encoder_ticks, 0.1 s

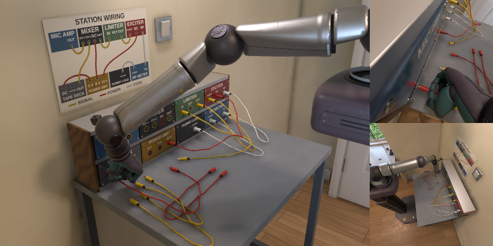R joints -17 98 51 44 89 -70 -10, 638 293 32, 35 27 -90, -6 -95 -30, 0, tips 17 38 107, 19 52 109, 7 46 62, -10 43 55, -22 42 50. Torso joints 849. Base. Camera -76 785 594, 61 -68 -41, -76 -65 -3
1858,3165,2634,2547,3057,1250,1938,0,17,38,107,19,52,109,7,46,62,-10,43,55,-22,42,50,849,0,0,2048

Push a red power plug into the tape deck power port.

1851,3172,2639,2505,3062,1248,1908,0,21,60,91,24,31,91,7,46,63,-10,43,55,-22,42,51,849,0,0,2048
